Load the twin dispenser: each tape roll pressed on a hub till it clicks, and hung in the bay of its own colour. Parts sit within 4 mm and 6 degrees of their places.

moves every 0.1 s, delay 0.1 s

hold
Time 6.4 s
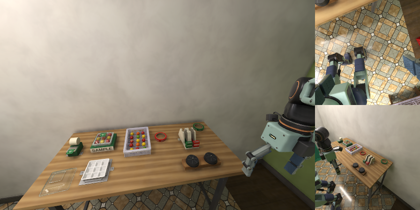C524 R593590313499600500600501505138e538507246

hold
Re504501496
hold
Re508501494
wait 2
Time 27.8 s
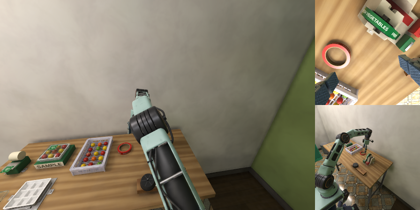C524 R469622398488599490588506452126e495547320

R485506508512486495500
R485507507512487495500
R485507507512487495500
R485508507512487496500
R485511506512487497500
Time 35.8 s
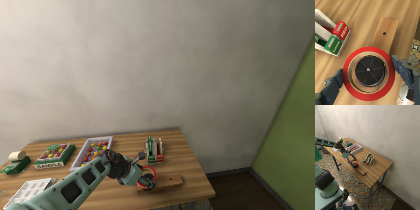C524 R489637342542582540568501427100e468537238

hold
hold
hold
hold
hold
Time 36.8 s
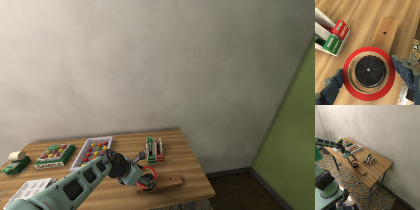C524 R489640344542582539568500427100e467539240

R502517503
R501515502
R501514501
R500512500
R500510500
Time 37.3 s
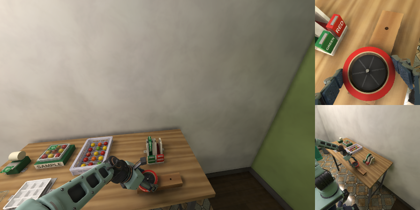C524 R490648345543581540568500427100e463543243

R500509500
R500509500
R500511500
R500514500
R500513500
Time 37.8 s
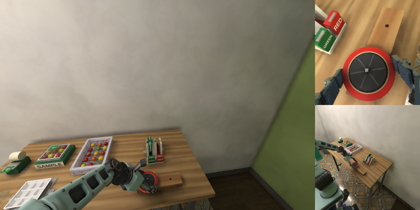C524 R490650345543581540568500427100e461544245

R500513500
hold
R500511500499501501500
hold
hold
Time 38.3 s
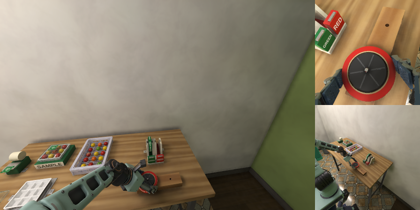C524 R490651345543581540568500427100e461545245

R500509500
R500503500
R500493500
R500476500
R501462502499501502500
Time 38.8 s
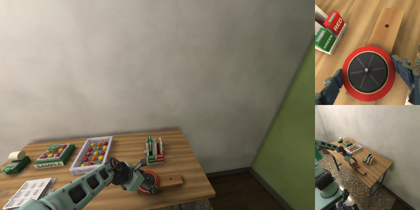C524 R490648344543581539568500427100e462543243

R507464507496502505500
R513472514492504509500
R517485518490506512500
R517494519490507513500
R516496520491507513500
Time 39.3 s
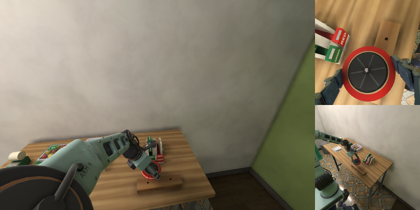C524 R496634352529593524561501421100e479525259

R515495520491506514500
R514494520491506514500
R513493521491506515500
R512491522491506515500
R511489523492506515500
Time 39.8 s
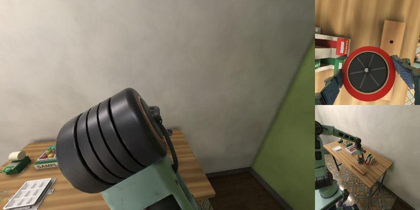C524 R503630363504600504551501414100e492521282

R510489524492506515500
R509488524493506516500
R508487524493506516500e515513538
R507486525493506516500
R505488525493506515500
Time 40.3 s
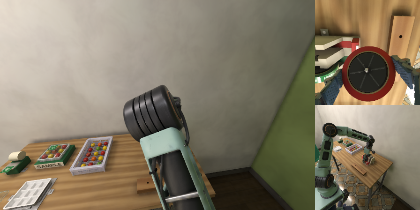C524 R507623375477597492542502409100e500526299

R504489525493506515500
R503491526494507516500
R502494527494507517500
R500498526495506517500
R498501527495507517500
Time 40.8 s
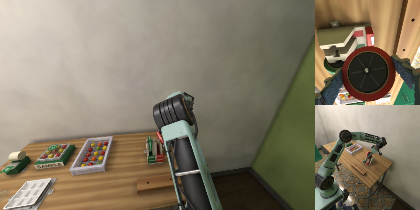C524 R509618391446583484529501404100e515540323

R495506527496507517500
R493510527496507516500
R492512525497506515500
R493512522498505513500
R494509516498505510500
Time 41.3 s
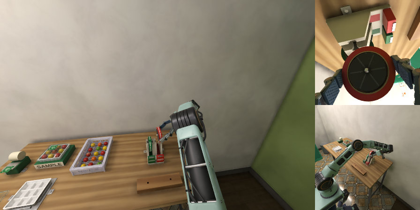C524 R506623405423562485519500402100e529557336

R496505511499503507500
R498502505500502503500
hold
hold
hold
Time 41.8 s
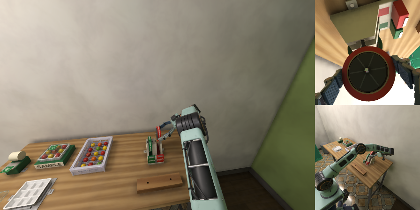C524 R505624408419557488515500401100e532560338

hold
R500500500
R499503500
R497508500500500498500e493503501
R496513500
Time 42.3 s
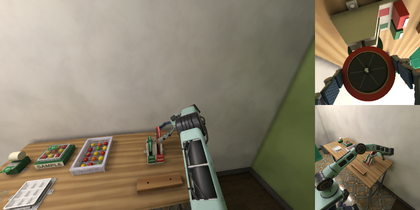C524 R504626408420558488515500401100e530561338

R497518499
R500521499
R500521500
R500520500
R500520500500500499500
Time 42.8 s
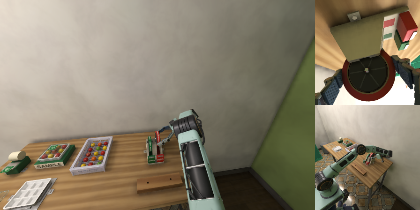C524 R504637408420559488515500401100e530565340

R500517500
R500513500
R499512500
R500509500
R500506500
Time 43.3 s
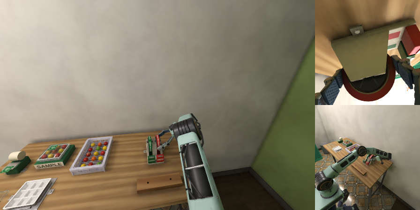C524 R504644408421560487515500401100e530569341

R500503500
hold
hold
hold
R500500500
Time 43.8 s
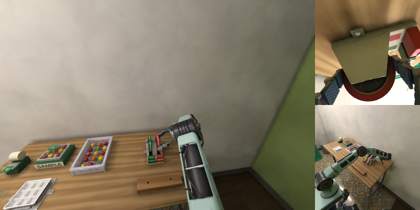C524 R504644408421559488515500401100e530569341

hold
hold
hold
R500500500500500500526
hold
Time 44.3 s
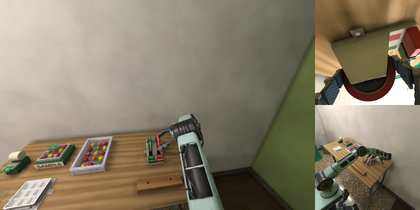C524 R504644408421560488515500401100e530569341

hold
hold
hold
hold
R500499500
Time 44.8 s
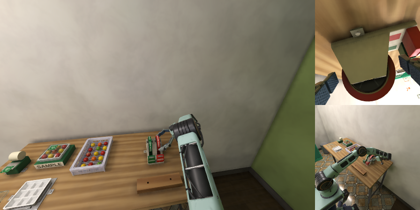C524 R504644408421560488515500401126e530569341

R502493501
R505484501
R509471501
R512460501
R513457502
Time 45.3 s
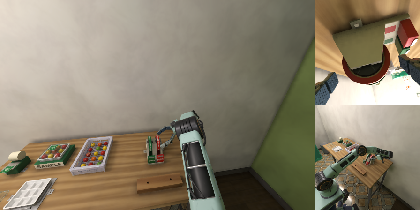C524 R507635409421560488515500401126e531566340

R512459502
R509469501
R505479501
R502490501
hold
